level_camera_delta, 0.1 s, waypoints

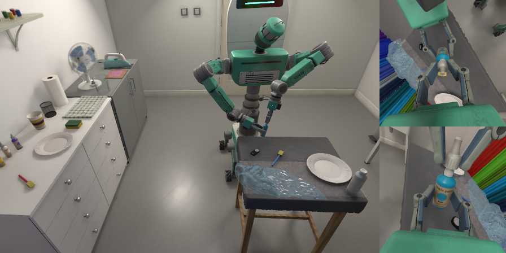R 432 911 1150, 83 29 -48, -40 -29 -87, 33. L 450 845 1165, -22 95 -23, 46 31 83, 21. Base. Camera 1009, -3 60 80, 100 4 0

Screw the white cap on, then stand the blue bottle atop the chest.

R499500500500500500467 L499507498501500500491 B500500500
